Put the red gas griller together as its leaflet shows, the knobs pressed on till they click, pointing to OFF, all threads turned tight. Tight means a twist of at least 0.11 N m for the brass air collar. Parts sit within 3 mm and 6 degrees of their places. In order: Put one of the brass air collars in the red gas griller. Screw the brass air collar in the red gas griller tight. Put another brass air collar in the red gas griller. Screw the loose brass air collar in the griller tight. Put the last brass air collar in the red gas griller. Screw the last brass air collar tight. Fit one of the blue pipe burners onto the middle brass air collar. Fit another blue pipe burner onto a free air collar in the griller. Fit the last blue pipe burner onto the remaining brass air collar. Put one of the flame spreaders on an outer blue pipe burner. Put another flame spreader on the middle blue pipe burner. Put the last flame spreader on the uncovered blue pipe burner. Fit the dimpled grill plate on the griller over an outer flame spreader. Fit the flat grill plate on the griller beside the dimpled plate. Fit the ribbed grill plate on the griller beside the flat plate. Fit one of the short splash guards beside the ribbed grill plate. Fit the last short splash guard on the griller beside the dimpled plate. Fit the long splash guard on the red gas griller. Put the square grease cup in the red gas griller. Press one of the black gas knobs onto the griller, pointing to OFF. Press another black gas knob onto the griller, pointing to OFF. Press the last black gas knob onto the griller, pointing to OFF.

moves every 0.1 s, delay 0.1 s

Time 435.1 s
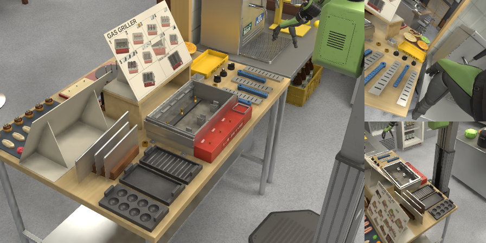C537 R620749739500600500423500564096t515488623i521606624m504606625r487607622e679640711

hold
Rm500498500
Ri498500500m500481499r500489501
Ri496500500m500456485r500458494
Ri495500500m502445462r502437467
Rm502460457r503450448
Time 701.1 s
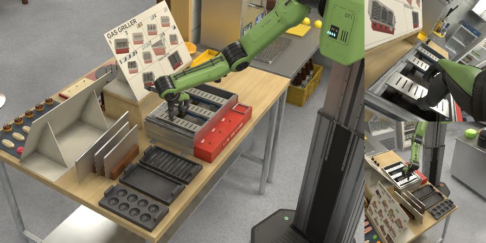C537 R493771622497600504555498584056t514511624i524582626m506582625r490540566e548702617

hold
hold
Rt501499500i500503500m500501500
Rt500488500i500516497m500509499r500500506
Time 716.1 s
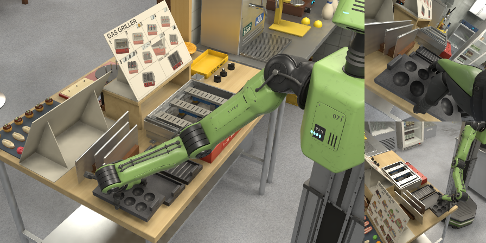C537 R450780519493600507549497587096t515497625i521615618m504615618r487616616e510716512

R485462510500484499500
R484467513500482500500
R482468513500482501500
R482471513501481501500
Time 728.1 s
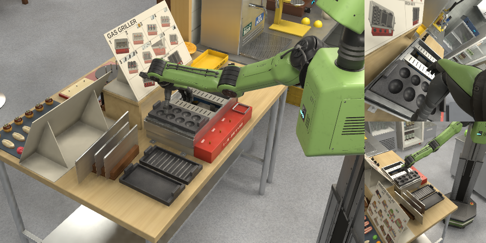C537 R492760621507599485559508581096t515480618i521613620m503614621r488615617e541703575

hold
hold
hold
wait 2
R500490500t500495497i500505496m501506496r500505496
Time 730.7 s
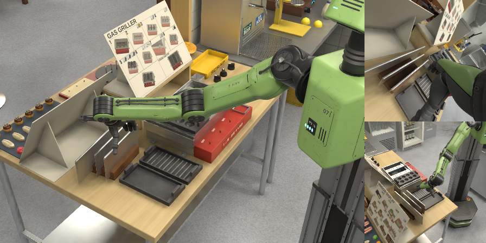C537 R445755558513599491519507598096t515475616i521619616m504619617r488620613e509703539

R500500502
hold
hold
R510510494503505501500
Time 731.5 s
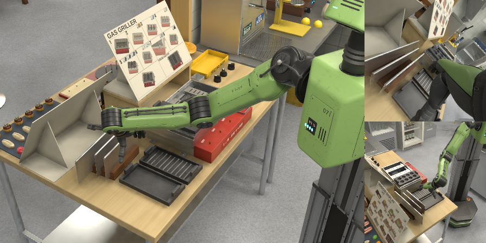C537 R453763555506600497529501596096t515475616i521619616m504619617r488620613e515709540

R524518488506505512500
R524521489504509511500
R522525489502513507500
R516528491500514502500
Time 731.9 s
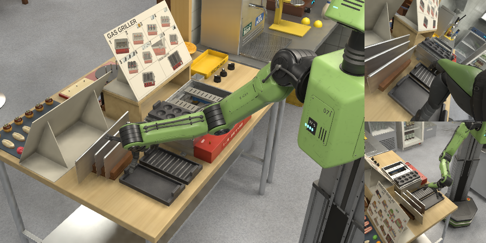C537 R462770551492600504537499593096t515475616i521619616m504619617r488620613e527719543

R511530493499512499500
R506531496498507499500
R504529498498503501500
R502519499
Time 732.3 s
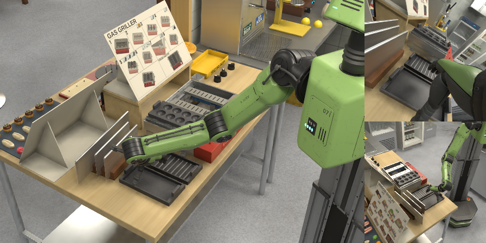C537 R467782548492599505552500585096t515475616i521619616m504619617r488620613e529722538

hold
R500500499500500500500
hold
hold
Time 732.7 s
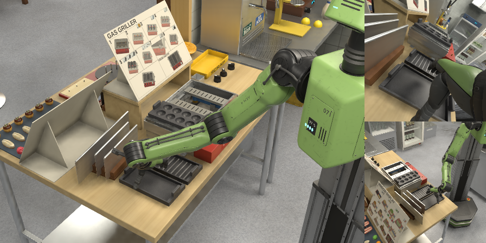C537 R467787548490599504553502585096t515475616i521619616m504619617r488620613e529723536

hold
R501508502500500501500
R502517504499500502500
R503519503
R501515502
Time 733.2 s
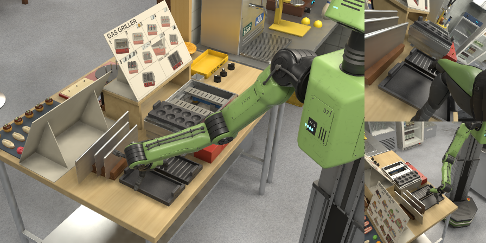C537 R468790549489599504553503585096t515475616i521619616m504619617r488620613e530723536

R500511501499500500500
R500509499499500500500
R499505497499501499500
R497502496499501499500
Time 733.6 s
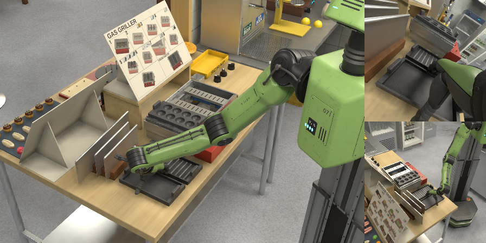C537 R468796549489599502553504585096t515475616i521619616m504619617r488620613e529723535

R496501495499500499500
R497502496499500499500
R499503499
R501505502i500498501
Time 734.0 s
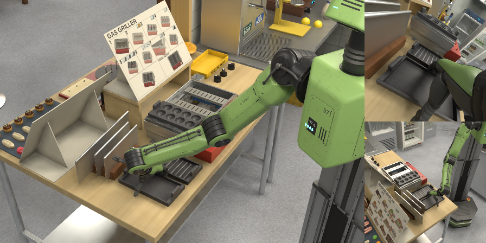C537 R467797548491600500554505584096t515475616i521620615m504620617r488621613e527722532

R500505500
R499502497499500500500
R498500497
Ri500498502
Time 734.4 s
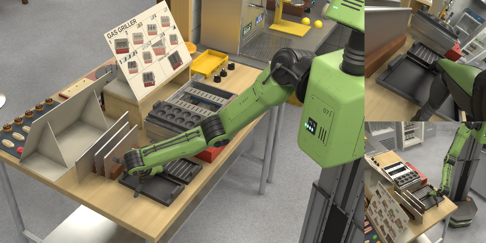C537 R467798548491600500554505584096t515474616i521620615m504620617r488620613e526722532

Ri500497502
hold
Rt500502501i500496502r500495503
Rt500511507r500488508
Rt500512507i500498501m500501500r500488507
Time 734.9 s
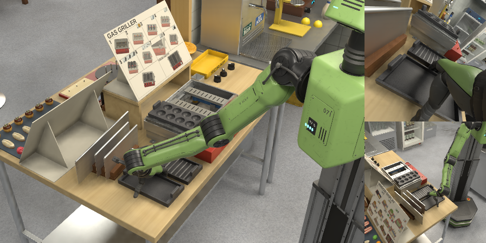C537 R467798548491600500554505584096t515475616i521620616m504620617r488620613e526722532

Rr500502498
Rt500510503
Rt500513502
hold
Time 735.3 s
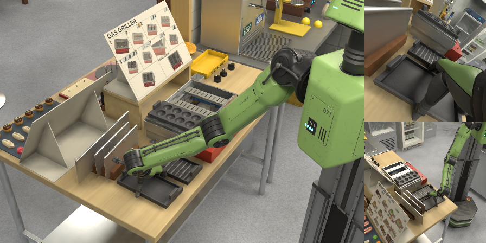C537 R467798547491600499554505584096t515488623i521617617m504620617r488617616e526722531

Rt500500501i500497501m500498500r499500500
Rt500512503i500490504m500494502r500498501
Rt501530503i500482506m500489503r500496502
Rt501543500i499479506m500488503r500495502
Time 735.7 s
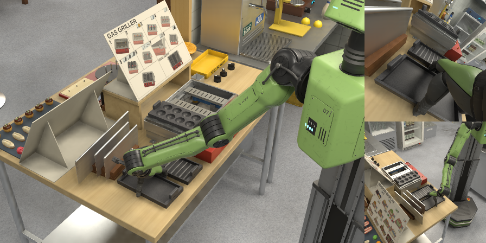C537 R467798547491600499554505584096t515493624i521616618m504618618r487618615e526722531

Ri499479506m500491502r500495502
Rt501539500i499478506
hold
hold
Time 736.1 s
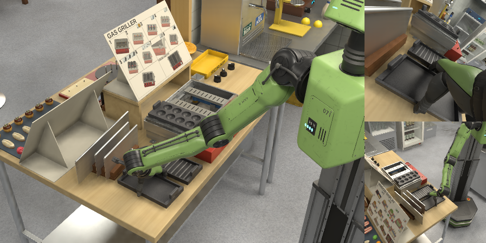C537 R467798547491600500554505584096t515497624i521615618m504615619r487615616e526722531

R500497500
R500494499
R499489499501500500500
R499484499
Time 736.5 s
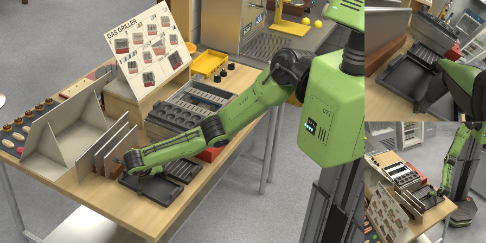C537 R467798548491600500554505584096t515497625i521615618m504615619r487615616e526722532

R499477499502500500500
R499468499503499499500
R499461500503499499500
R499459502503498500500
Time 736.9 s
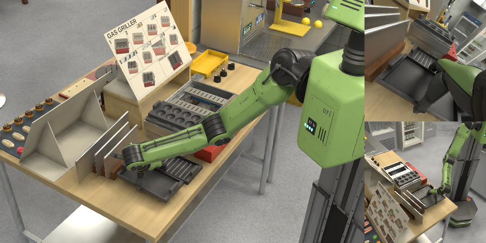C537 R467791547491600502554503584096t515497625i520615618m504615619r487615616e528722535

R498463503503494504500
R498468504503490507500
R496470507503488507500
R491469511503487505500
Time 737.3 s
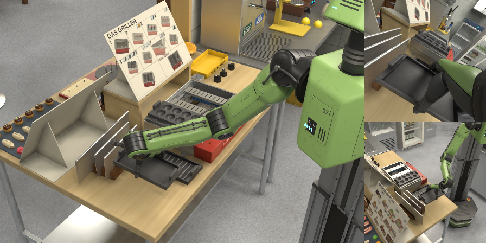C537 R465775548488599506548500588096t515497625i520615618m504615619r487615616e531722542

R482473518502491497500
R477477523501495491500
R476478523501497490500
R482478520500497493500
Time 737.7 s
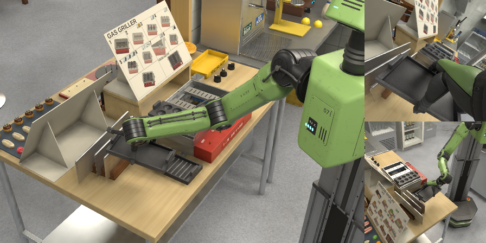C537 R459763556487599508534497594096t515497625i520615618m504615619r487615616e527717547

R491483512
hold
hold
R502498500
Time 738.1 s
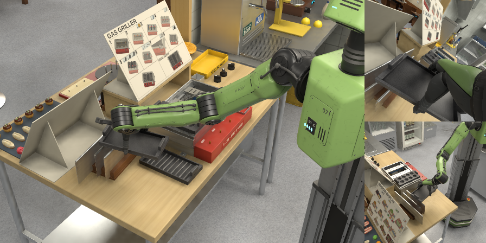C537 R454758561494600507531495595096t516497625i520615618m504615619r487615616e522712547

Rt500537500i500478506m500490502r501496502
hold
hold
R502497499r500495502
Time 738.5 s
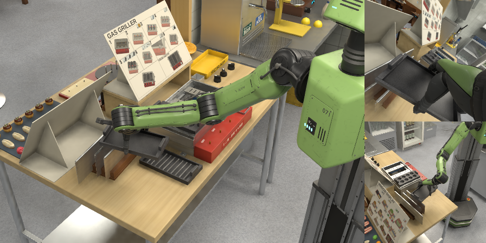C537 R454758561493599508531495595096t515497625i521615618m504615619r488615616e522712548

hold
hold
hold
R501497500 B500500497
B500500487
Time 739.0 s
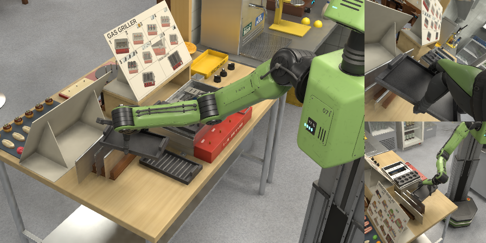C537 R454758561493599508531495595096t515497625i521615618m504615619r487615617e522712548

B500500472
R502497501500500500500 B500500456
R502498502 B500500444
B500500434
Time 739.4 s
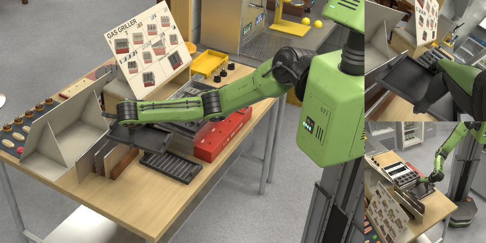C537 R460758572494599509538494592096t515496625i521615618m504615619r487615617e527712554

B500500428
R501497499 B500500425
B500500426
B500500428
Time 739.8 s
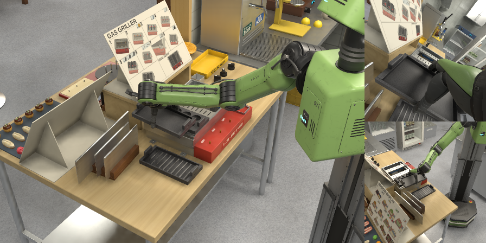C537 R481758601496599510556494583096t515496625i521615618m504615619r487615617e543712569

B500500434
B500500444
B500500456
B500500470
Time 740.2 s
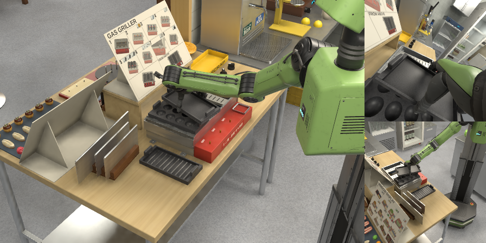C537 R506758624498599510571494570096t515497625i521615618m504615619r487615617e561712580

R500497498 B500500485
R499497498
hold
hold
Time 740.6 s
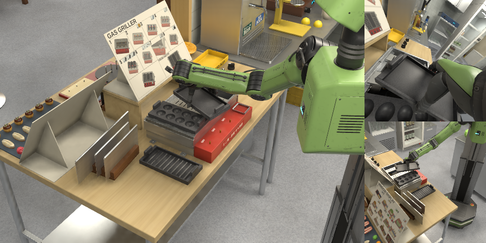C537 R515758629498599510575495566096t515496625i521615618m504615619r487615617e566712583

hold
hold
R496498515499494500500
R492499531499487499500
